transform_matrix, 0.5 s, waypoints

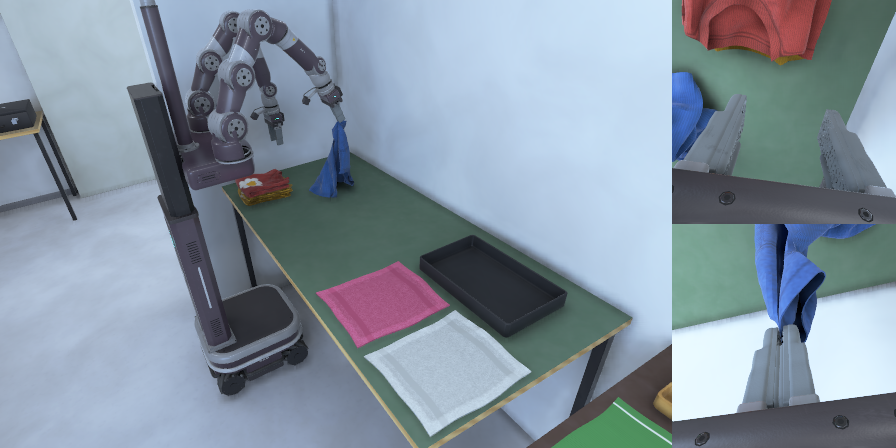R 517 -120 1122, 39 -2 -92, 6 100 0, 3. L 343 163 994, 2 0 -100, -1 100 0, 60. Base. Camera -260 -1556 1629, 38 76 -52, 87 -49 -7
right matrix: -0.920 0.057 0.387 0.517 0.054 0.998 -0.018 -0.120 -0.388 0.004 -0.922 1.122; gripper: 0.003
left matrix: -1.000 -0.009 0.017 0.343 -0.009 1.000 0.003 0.163 -0.017 0.003 -1.000 0.994; gripper: 0.060
base: 0.000 0.000 0.000

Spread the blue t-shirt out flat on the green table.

right matrix: -0.911 -0.007 0.413 0.517 -0.008 1.000 -0.001 -0.123 -0.413 -0.004 -0.911 1.134; gripper: 0.000
left matrix: -1.000 -0.009 0.017 0.343 -0.009 1.000 0.003 0.164 -0.017 0.003 -1.000 0.994
